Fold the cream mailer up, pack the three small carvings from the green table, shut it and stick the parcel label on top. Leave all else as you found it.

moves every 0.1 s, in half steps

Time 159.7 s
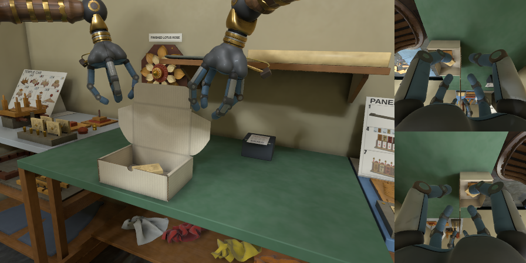C516 R515533421473596510410479461063t500458679i541500678m500541679r459500679e563458313 L437533453527596488465521591064t500542679i541500679m500458679r459500679e329473407

R497506497t500502500i498500500m500497500r503500500 L501506496t500497500i497500500m500502500r503500500
R494516498t500505500i496500500m500495500r505500500 L505516495t500494500i495500500m500505500r505500500
R492520500502500501500m500495500r506500500 L505522495i495500500r505500500
R494520500t500505500i496500500m500495500r506500500 L505522495t500495500i495500500m500505500r505500500
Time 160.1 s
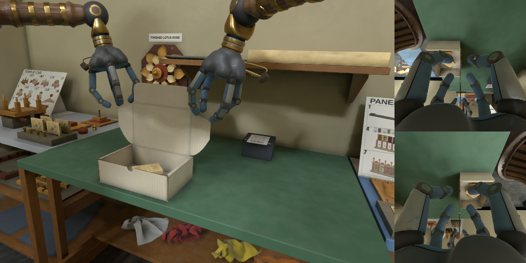C516 R514537421473596511410479461054t500463679i538500678m500537679r464500679e563460313 L439537453527596488465521591054t500536679i537500679m500463679r464500679e330474407

R494520498t500505500i496500500m500495500r506500500 L506520493t500495500i495500500m500505500r505500500
R492520498i496500501m500494500r506500500 L506520493t500495500i495500500m500505500r505500500e512504501
R492520500t500505500i496500500m500494499r506500499 L504520495t500495500i495500500m500505500r505500500
R492520500t500504500i495500500m500494500r506500500 L504520495t500495500i495500500m500505500r506500500
